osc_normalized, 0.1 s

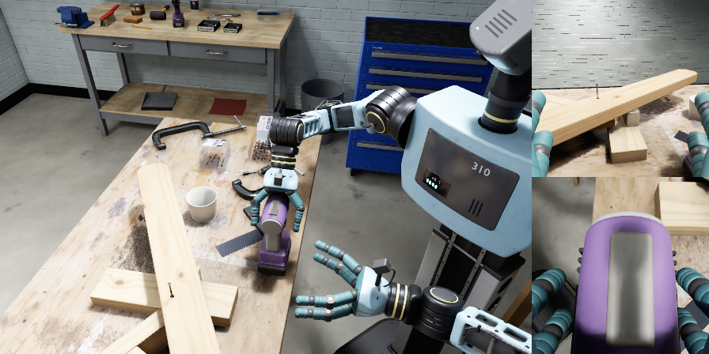R 388 -256 1043, 39 39 -83, 74 -67 3, 85, tips 19 -50 131, 19 51 131, -19 51 131, -19 -49 131. L 464 -26 1131, 61 -79 0, -79 -61 0, 112, tips 19 66 131, 19 -66 131, -19 -66 131, -19 66 131. Camera 788 322 1734, -43 -66 -62, -84 54 0

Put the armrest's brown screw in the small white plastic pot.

[0.001, -0.001, 0.008, 0.000, 0.000, 0.000, -0.50, 0.000, 0.000, 0.000, 0.000, 0.000, 0.000, 0.000, 0.000, 0.000, 0.000, 0.000, 0.000, 0.000, 0.000, 0.000, 0.000, 0.000, 0.000, -1.00, 0.000, 0.000, 0.000, 0.000, 0.000, 0.000, 0.000, 0.000, 0.000, 0.000, 0.000, 0.000]
